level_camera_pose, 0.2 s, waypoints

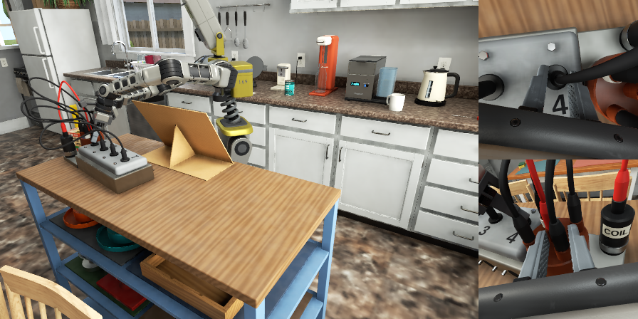R -680 418 1363, -23 28 -93, -97 0 24, 25. L -630 441 1237, -41 89 -21, -46 0 89, 25. Base. Camera 1471, -1 41 91, 100 3 0
R330604591477528407403500524025 L342610559459589479454500589025 B500500500

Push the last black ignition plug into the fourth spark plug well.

R330604593477529407403500524032 L344608560460589479454500589032
